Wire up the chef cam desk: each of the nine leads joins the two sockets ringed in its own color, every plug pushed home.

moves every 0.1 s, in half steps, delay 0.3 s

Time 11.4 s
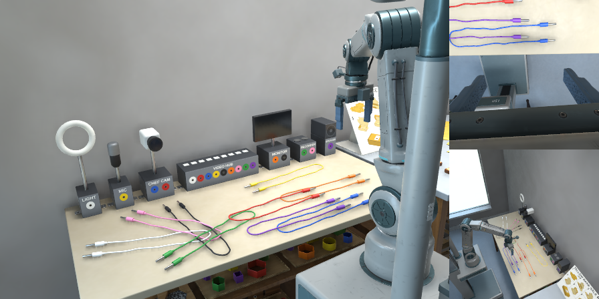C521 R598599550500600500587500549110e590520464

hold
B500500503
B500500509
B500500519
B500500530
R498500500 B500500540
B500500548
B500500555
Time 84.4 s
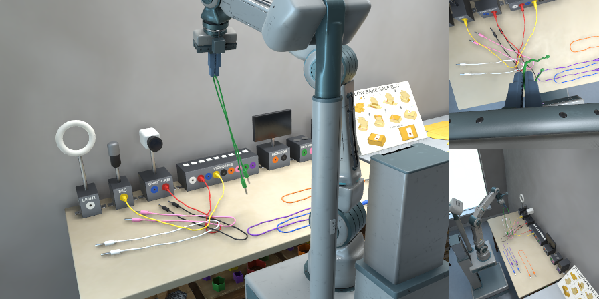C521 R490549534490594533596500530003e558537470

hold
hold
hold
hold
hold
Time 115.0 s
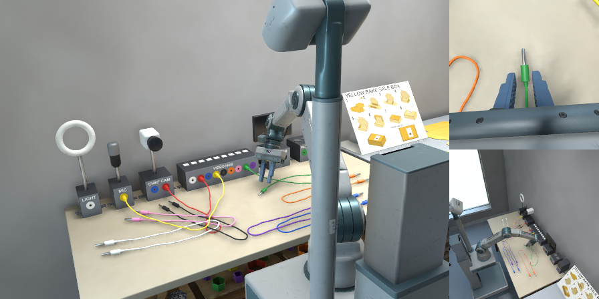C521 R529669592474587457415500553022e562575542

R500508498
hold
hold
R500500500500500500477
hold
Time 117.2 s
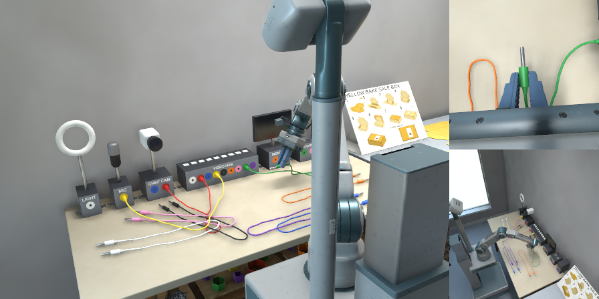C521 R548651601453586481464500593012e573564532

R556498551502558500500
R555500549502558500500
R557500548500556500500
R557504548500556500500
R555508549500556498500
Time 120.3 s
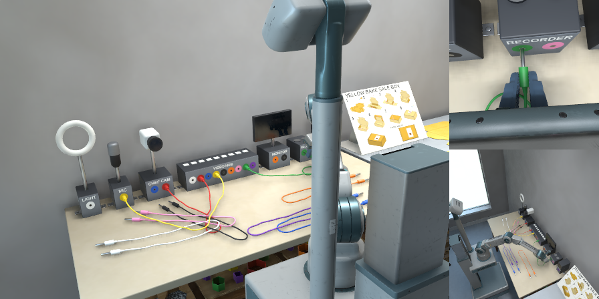C521 R584664652478586546591500542013e572582546

R487500524
R488500526
R487500524
R489500520
R489500522
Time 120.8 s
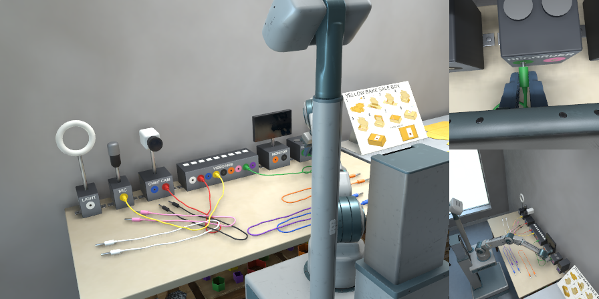C521 R581664657479586545591500542012e571588549

R487500522504500499500
hold
R492498513
R495498505
hold
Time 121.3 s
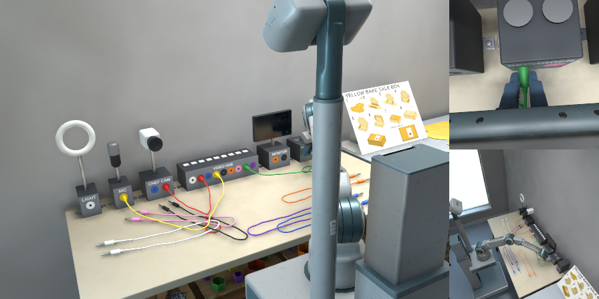C521 R581664657479587544591500542013e571589550

R493498505
R495498505
hold
R495498505502500502510
hold
R493498505
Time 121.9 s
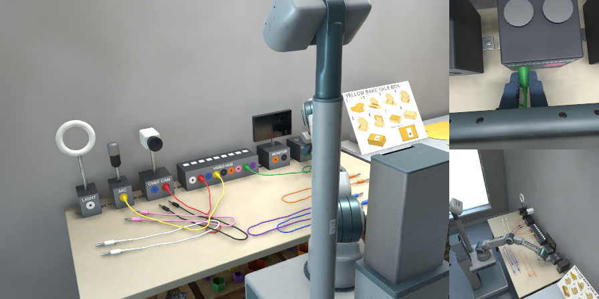C521 R581664657480587545591499542012e571587550

R500502502502500502500
R504498499
R507488493
R510472482
R517458465500506500500
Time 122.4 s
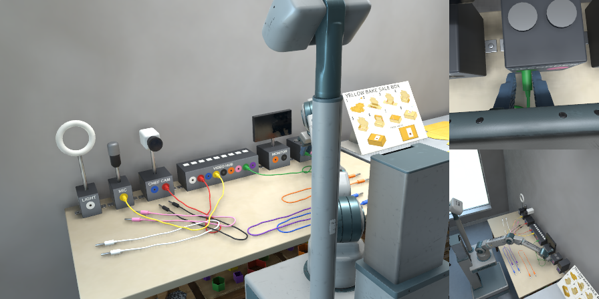C521 R580664658479586546591500542022e571588550

R523448450500514500500
R529452437500532500500
R533464431498548500500
R534476426498558500500
R536484428498560500500
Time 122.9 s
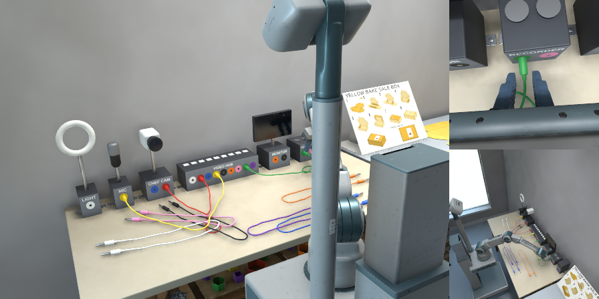C521 R586654648484586549595500531022e569573540

R538492428498560500500e436464463
R538496428498558500500
R536498428498558500500
R538498428496560501500
R537498430496560501500
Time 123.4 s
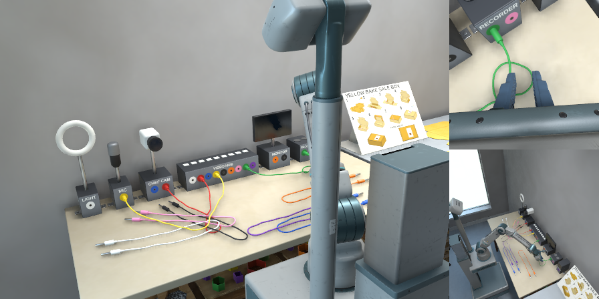C521 R595650630508587550599501484022e555561528

R535498430498560498500
R536500428498560498500
R536498428498558500500
R535498432498554500500
R532500439498548500500
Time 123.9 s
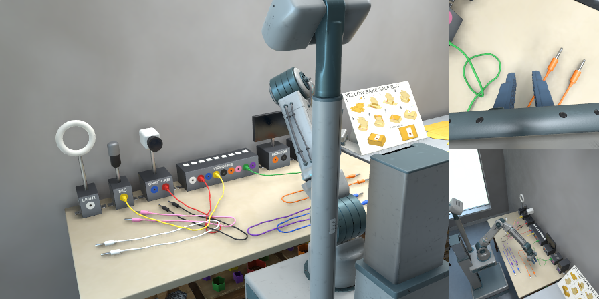C521 R604649611531587537576500435022e539561524

R530512453498536500500e472528514
R531524465498524500500
R524526482500514500500
R513520494
R504510501
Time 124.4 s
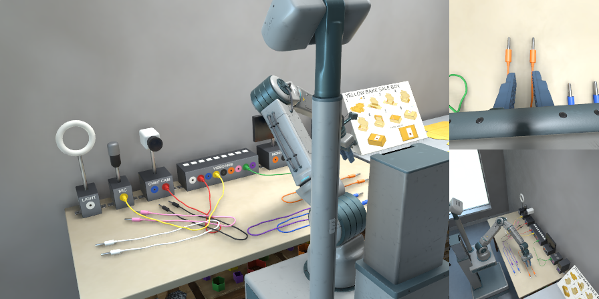C521 R614652595543588520542500409022e530567526

R500504502
hold
hold
R504508501
R508518503
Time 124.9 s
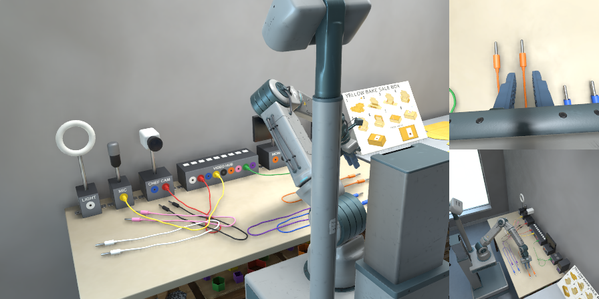C521 R615654595544588519539500408022e531568528

R515532506
R520542509500502500500
R524552513
R524556513500502498500
R521550509
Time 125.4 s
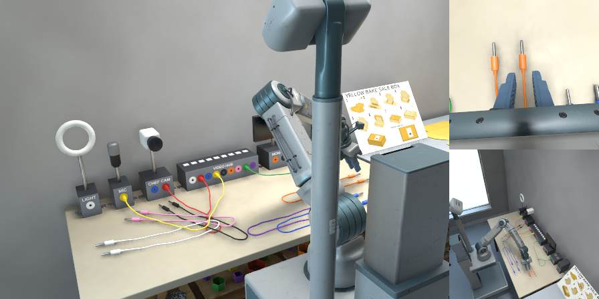C521 R618661596544588518539500408022e533571532

R515542506
R508528503
R504518501
R500508502
hold
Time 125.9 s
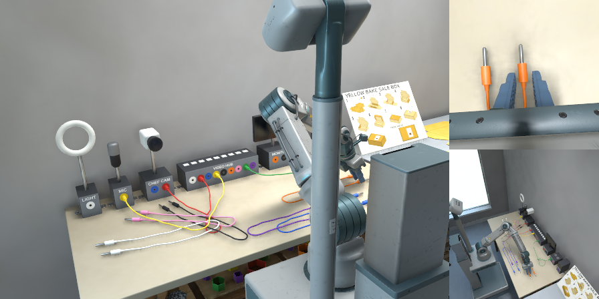C521 R623673598545588518538499407022e538577539

hold
R500500498
R500500498502500500477
R500500500
hold
hold
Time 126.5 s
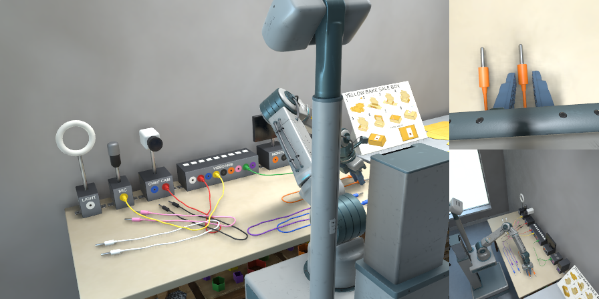C521 R623674598545588518538499407020e538577539

hold
hold
R500486500
R498470500
R488448500500498500500
R470434500498494500500
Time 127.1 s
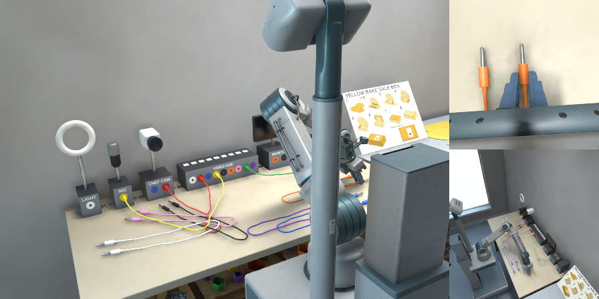C521 R623672598545587519538500407012e538577539

R441426500500482500500e464458447
R415430500500470500500
R395444501500458500500
R385458500500452500500
R381474501500448500500
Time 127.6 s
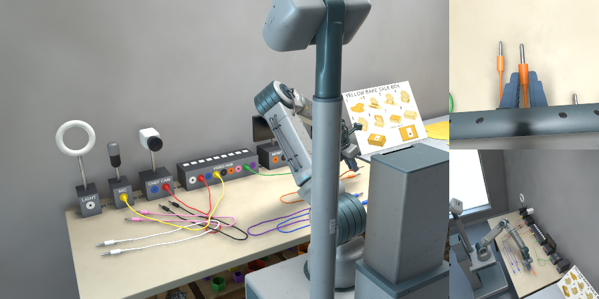C521 R612656598542587524549500413012e532567527

R377486501500448500500
R377494503500446500500
R375498502500446500500
R375500502500448500500
R373502502500448500500
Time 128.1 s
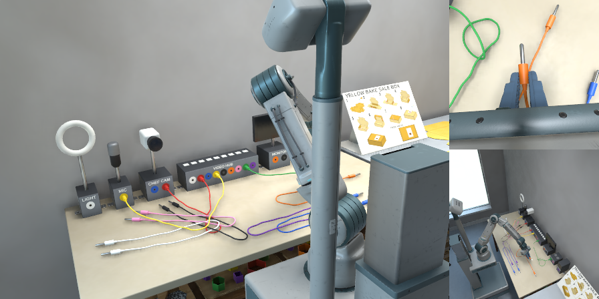C521 R580650599527587541584500445012e531553507

R373500502500446500500
R375500500500446502500
R375504502500446502500
R375512502500446502500
R377522501500446500500e507506521
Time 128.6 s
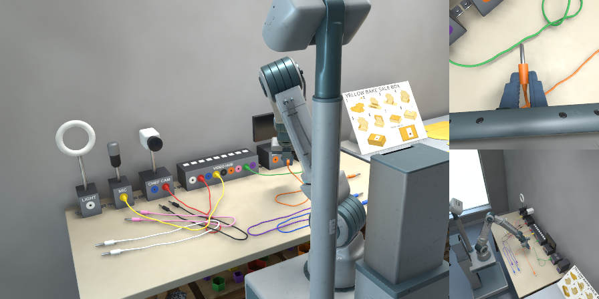C521 R543650599502587549600500496012e536547499

R381532503500450500500
R394540509500460502500
R413542516500472502500
R439540523500486502500
R460536528500494500500
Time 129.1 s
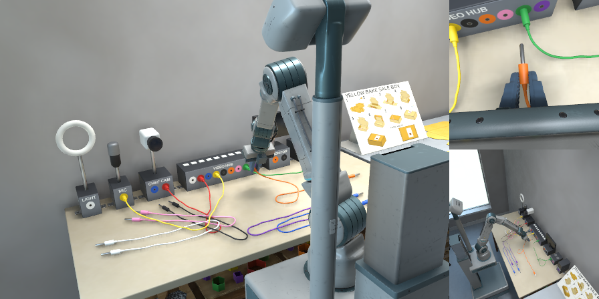C521 R513657600481587546592500538012e537550505

R479524525
R492514517
R497506507
hold
hold
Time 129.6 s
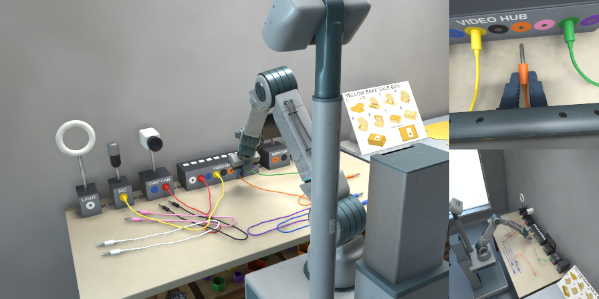C521 R505664606479587545591500542012e533556514

hold
R499498506
R498498512
R494498515502500502500
R494498515
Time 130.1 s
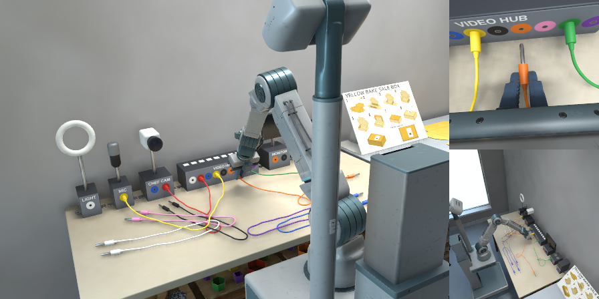C521 R504664606479587545591500542012e533556514

R494498515
R494500513
R493500511
R495500511
R494498513
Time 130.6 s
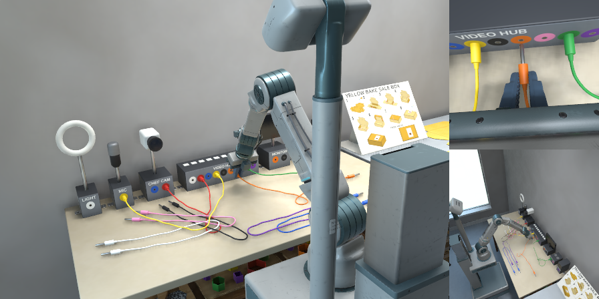C521 R503664610479586546591500542012e532558516

R492500517
R491500520
R489500522
R487498524
R487498524
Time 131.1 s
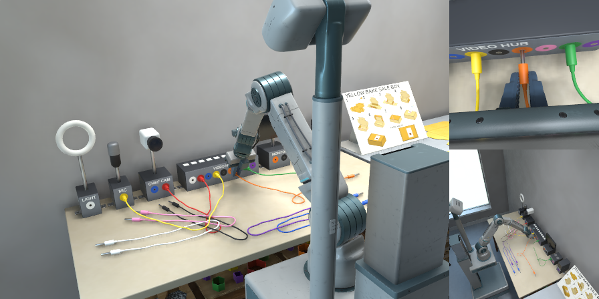C521 R501664614479587545591500542012e530561518

R486498528
R488498528
R489498524
R488498526
hold
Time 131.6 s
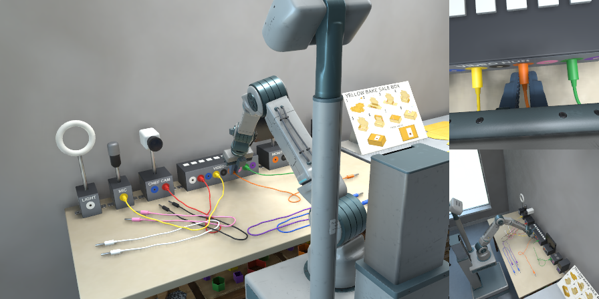C521 R499664617479587544591500542012e527564521

R489498522
R494498513
R497498505
R498498502
hold
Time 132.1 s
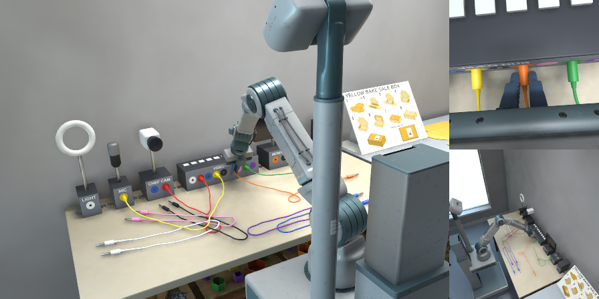C521 R499664618479588543591500542012e527564521

hold
R498498502502500500510
hold
R500498500
R503488495
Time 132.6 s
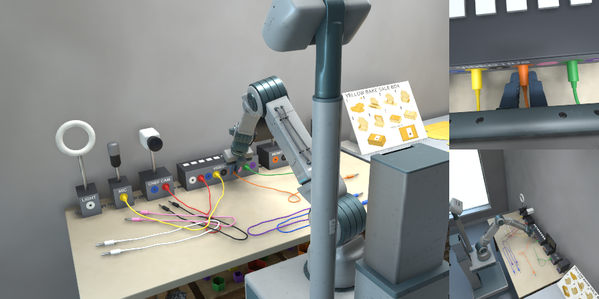C521 R499664618479587545591500542022e527563521

R508476489
R525460478500502502500
R547450475500506502500
R579452477500520500500
R602462479498534498500e506470455
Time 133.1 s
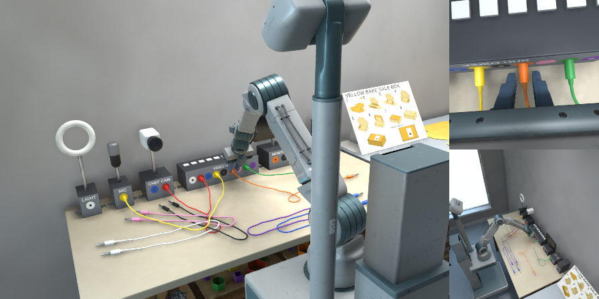C521 R501659616479587545591500542022e530560517

R615474484498546500500e492480461
R617484487498554500500e484490470
R620492489498558498500
R618496491498558498500
R618498493500556500500
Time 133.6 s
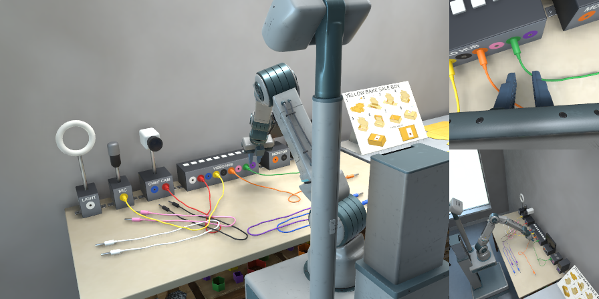C521 R531650610497587549600501505022e532553507

R620500493500556500500
R620500493498556500500
R616500494498556498500
R618500493498556498500
R618500493498556500500e480542547
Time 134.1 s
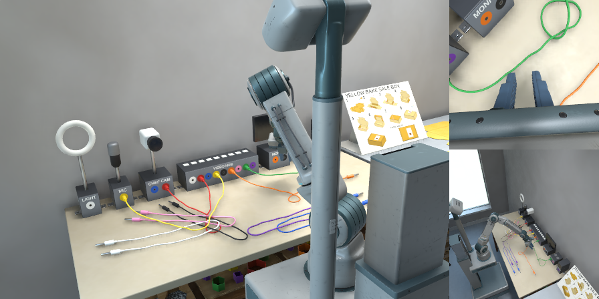C521 R559650609519588545592501460022e526556508

R620498493500556500500
R616498492500554500500
R608498491500548500500
R598502494500538500500
R574514497500524500500
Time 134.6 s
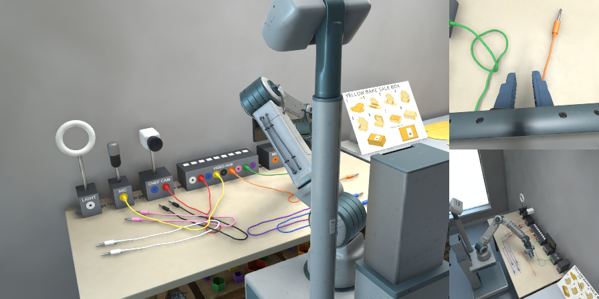C521 R593649606539588527556500417022e523566521

R553524501500512500500
R531524502
R514516502500502500500
R504508501
hold
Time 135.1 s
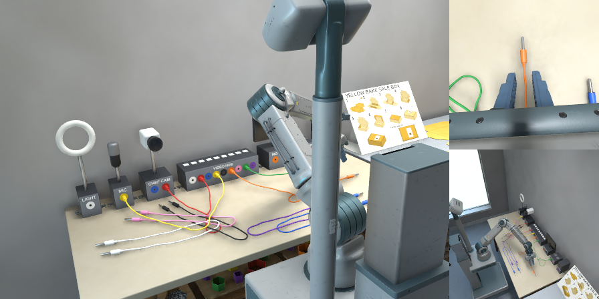C521 R609654606543588520542500409022e529572531

hold
hold
R502508502
R509518505
R515532508500500498500
R520542511
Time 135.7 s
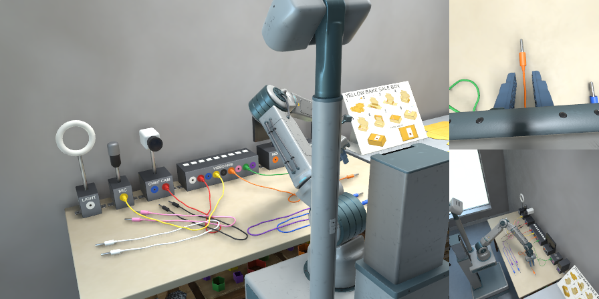C521 R609655607543588520542500409022e530573532

R522554513
R524556513502500498500
R520550509
R513542506e507528521
R511530505e504522516
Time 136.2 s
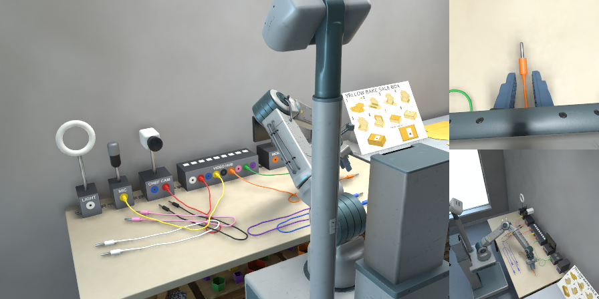C521 R615668610544587520542500409022e533579539

R505520503e503512510
hold
hold
hold
R500500500500502500478
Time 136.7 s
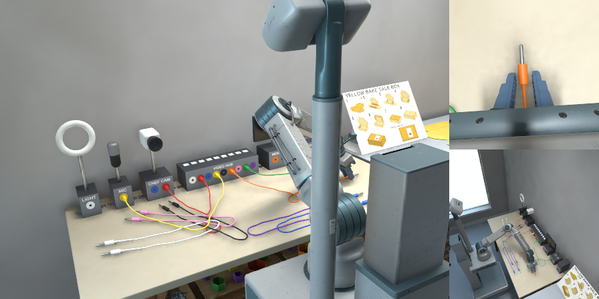C521 R616674611544587520542500409022e535584542

hold
hold
hold
hold
hold
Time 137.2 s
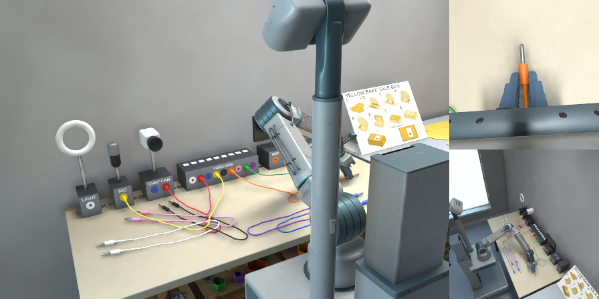C521 R616674611545587520541500409012e535584542

R500486500
R498468500500498500500
R490444501500492500500
R478428503500482500500
R458426506500466500500
R443434510500450500500
R431448514500442500500
R425462515500442500500
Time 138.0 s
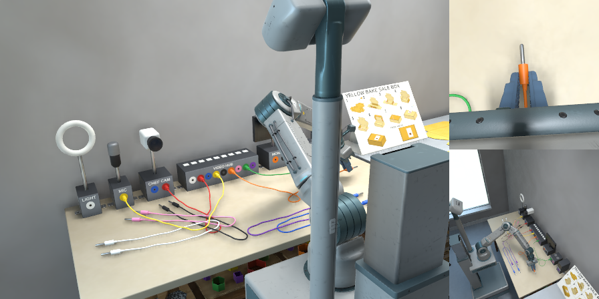C521 R613661611542587524549500413012e535573535

R421476515500442500500
R417484516500440500500
R417492516500440500500
R415498516502442500500
R415506516502442500500
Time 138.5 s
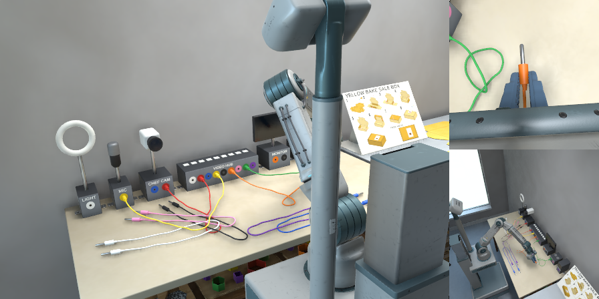C521 R594650615525587542586500450012e543557521

R417512516500440500500
R419522516500440502500e542500510
R421530515500442502500
R428538518500446502500
R439542525500452500500
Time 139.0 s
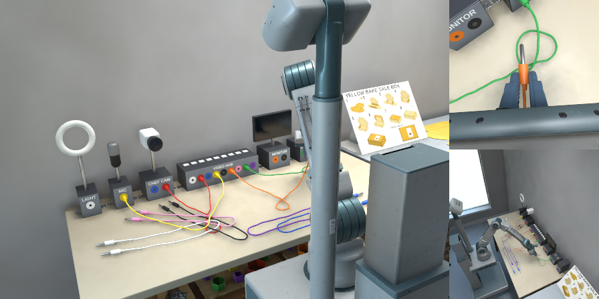C521 R569652619497587550600500507012e554553518

R454542531500468500500
R466536533500484500500
R479526525500494500500
R488516518
hold
